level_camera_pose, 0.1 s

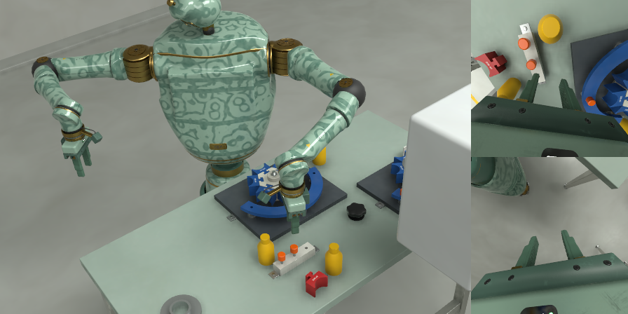R -574 1095 1477, 0 100 0, -19 0 -98, 47. L 65 1150 1220, -1 100 1, -17 -1 99, 41. Base. Camera 1244, -5 59 80, 100 8 0
R356774619500600500481500402047 L516787555499600501483499599041 B500500500

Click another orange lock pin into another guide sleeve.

L514789545499600500483500599041
